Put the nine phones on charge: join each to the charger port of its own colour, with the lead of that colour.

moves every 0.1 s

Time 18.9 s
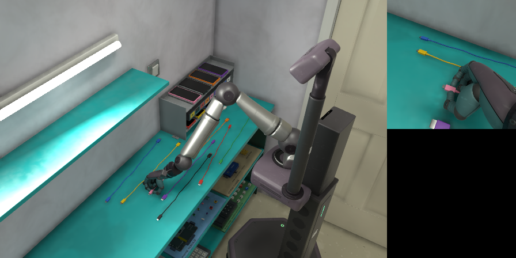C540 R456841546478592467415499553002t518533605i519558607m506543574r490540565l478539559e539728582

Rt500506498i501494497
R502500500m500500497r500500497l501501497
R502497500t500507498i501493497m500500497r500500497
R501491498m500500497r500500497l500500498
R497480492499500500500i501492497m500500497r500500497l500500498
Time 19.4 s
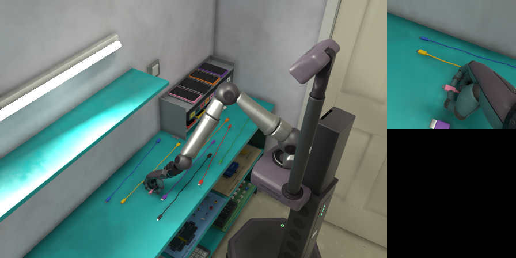C540 R456840545479592467415499553001t518534606i519558608m507543569r490540561l479540555e539727582

R491471483t500504498i501494497m500500497r500500497l500500498
R483474470t500502499i501496498m500500497l500501498
R476483459499500500500r500501498l500501498
R471491451499500501500m500501498
R469496448m500501499r499502500
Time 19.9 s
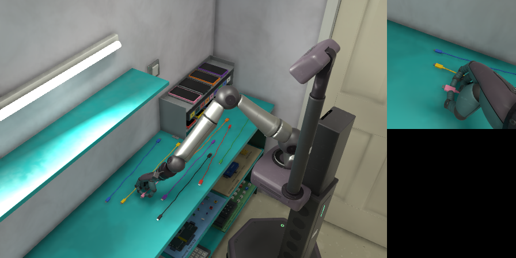C540 R447833532478591466416500554002t518534606i519558608m507544565r490541557l478541552e538725572

R470497447499500501500
R470497447498500501500
R469497447
R469497448
R469498447499500501500
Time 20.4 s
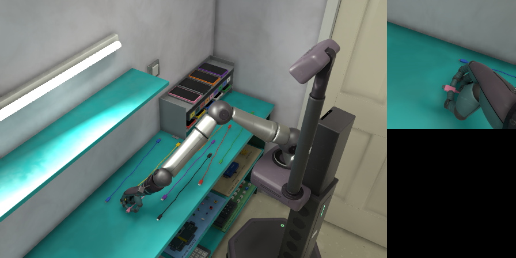C540 R434832511478591464415500553002t518534606i519558608m507544564r490542558l478541552e531736562

R470500449499500502500
R474507454
R479515463t500503499
R486522475499500501500t501504498i501495497r500501499
R492524486t501505498i501494497m500500499r500501498
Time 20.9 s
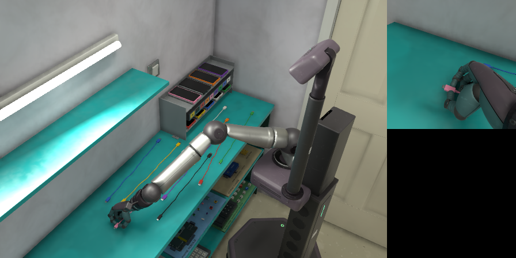C540 R424837495477590463415500553002t518534606i519558608m507544564r490543558l478541552e526753550

R497518494t501504498i501495497l500501499
R500510498t500502499i500496498
Rr500500501l501500500
Rm500500501l501499501
hold
hold
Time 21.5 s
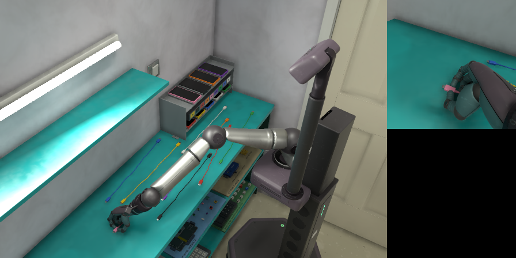C540 R423841494476590463415500553002t518534606i518558608m507544564r490543558l479541552e525757548

Rt500501499i500498499
Rt500501500i500499500m500500499
Rt500498500i500502500
Rt500495500i500504500
Rt500491501i499510499m500499503r500499502l500500502
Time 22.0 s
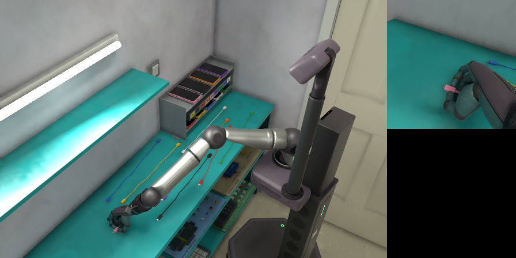C540 R423841494476590463415500553006t518532606i518560608m507544564r490543558l479541552e525757548

Rt499494500m500500506r500500503l500500503
Ri499505500m500500506r500498505l500499503
Rt499500500m500500506r500499504
R502494500m500500505r500498503l500500502
R502486500r500499503l500500502
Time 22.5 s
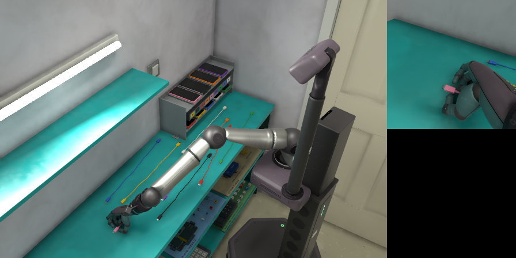C540 R423841494477590463415500553015t517526606i517568608m507544572r490541563l478540556e525757548

R502473500r500500502
R501459500r500500502l500500502
R501457500
R502470500l501500501
R502485500
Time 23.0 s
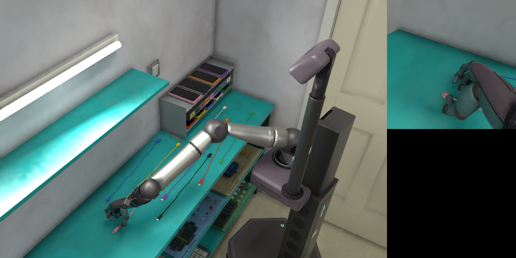C540 R423828494476590463415500553015t517526607i517568608m507544574r490540566l478540559e527750550

Rl501499501
hold
hold
R514497518
R527497536
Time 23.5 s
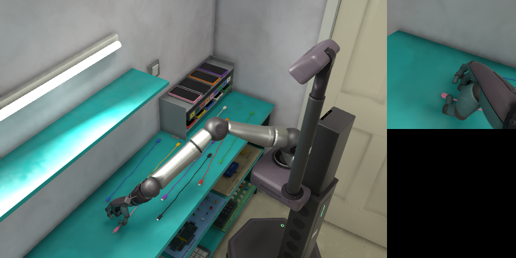C540 R425827496476590463415500553015t517526607i517568608m507544574r490540566l479539559e527749551

R539496552
R544496557501500499500e520449535
R545497558
R544497558
R544498558
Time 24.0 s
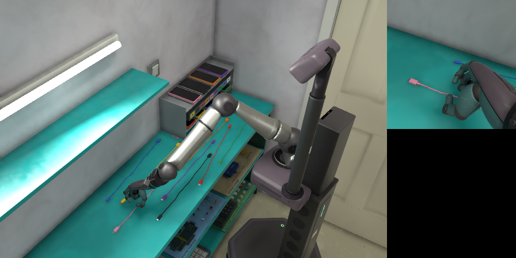C540 R442826518477590464416500554015t517526607i517568608m507544574r490540566l479539559e535729565

R544497558501500499500
R544497557
R544497557
R544497557501500499500
R544497558
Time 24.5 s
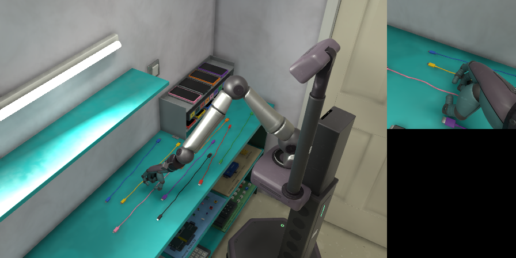C540 R459825541477591465416500554015t517526607i517568608m507544574r490540566l479539559e546716576

R544497558
R544497557501500499500
R544497557
R544497557
R544497557
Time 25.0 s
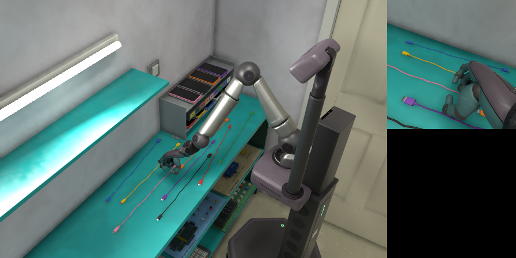C540 R476824564478591466416500554015t517526607i517568608m507544574r490540566l479539559e559709591

R543498557e541494543
R543502556501500499500e540499544
R541508553e538506545
R536516547
R530522539
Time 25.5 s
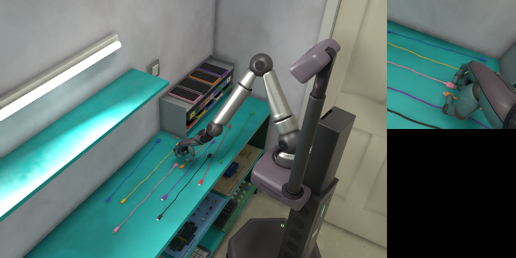C540 R492827585479592467416500554015t517526607i517568608m507544574r490540566l479539559e575709608

R520518525
R511511513
hold
hold
hold
hold
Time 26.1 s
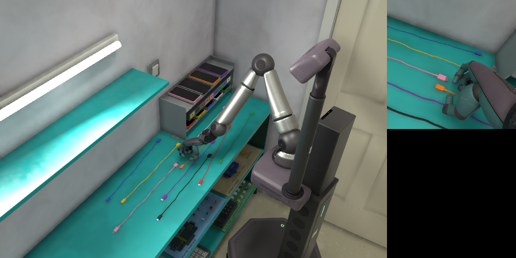C540 R496831590479592466416500554015t517526607i517568608m507544574r490540566l479539559e579713617

R495505496501501500500t500502499i500498499
R489511492t501505498i501496498m500500498r500501498l500500499
R485517489501502500500t500502500i500498500m499500500r500500499l500499500
R486520490500502500500t500503499i500497499m500500499r500500498l500500499
R490519492t500499501i500500501m500500501r500500501l500500501
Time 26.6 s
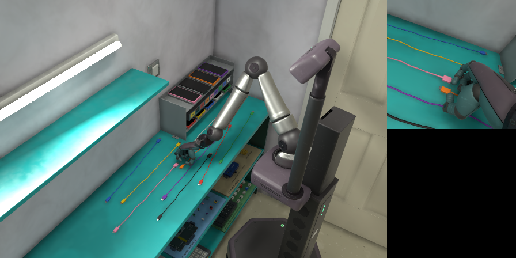C540 R491836587478592467417500555010t517530605i518564607m506544573r490540565l479539559e572717616

R495518495t500503499i500496499m500500499r500500499l500501499
R498515498t500499501i500501501m500500501r500500501l500500501
R500513499
Rt500498501
Rt500504500i500498502m500500501
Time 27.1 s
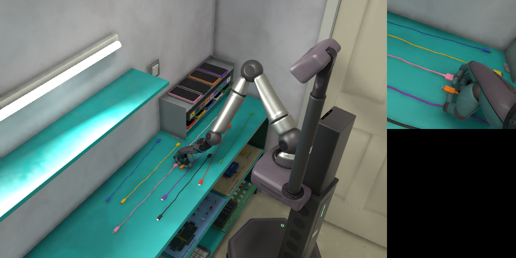C540 R490840586477592468417499556009t517529606i519562605m506544574r490540566l478539560e568723619

hold
Rt500504500
Rt500503500i499498503
Rt500503500
Rt500503500i500498503
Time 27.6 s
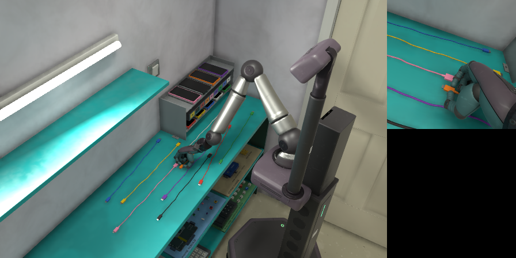C540 R490841587477592468417499556002t518534607i519558606m506544574r490540566l478539560e568723619

Rt500501498i500501501l501500499
Rt500503497i500498498m500500497r500500497l501500498
Rt501505497i501495497l501500497
R502498498m500500497r500500497
R501491497t500506498i501494498m500500497r500500497l501500497
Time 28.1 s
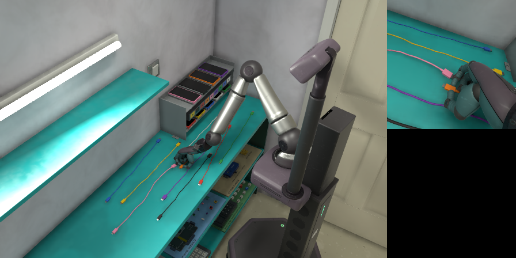C540 R490841586478592468417500556001t518535605i519559607m506544571r490540563l479539557e568723619

R497481491t500507498m500500497r500500497
R492473484i501494497m500500497r500500497l500500498
R485475471i501493497m500500497r500500497l500500498
R479483460
R474491453499500500500m500500497r500501498l500501498e472497467
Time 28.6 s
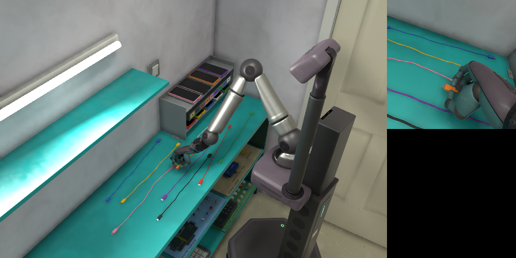C540 R485834577478592467417500556001t518535606i518559607m507544566r490540559l479539553e565716609

R472496450499500501500e469503468
R472498449e469506469
R472498449m500501498r499501499l500501499
R472498449
R472498449499499501500
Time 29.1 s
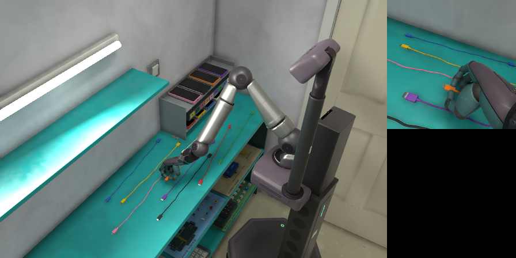C540 R473833557478592467417500556002t518535606i518559607m507545563r490541557l478541551e553717596

R472498449r500501499l500501499
R472499449
R472498449
R472498449e478515468
R473498449499500501500e479517469
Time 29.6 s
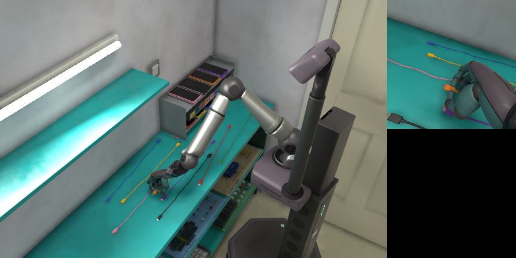C540 R461833537477591466416500555002t518535606i518559607m507545563r490542556l478542551e543721582

R473498449e479519471
R473498449
R472498449
R472498449499499501500
R472499449
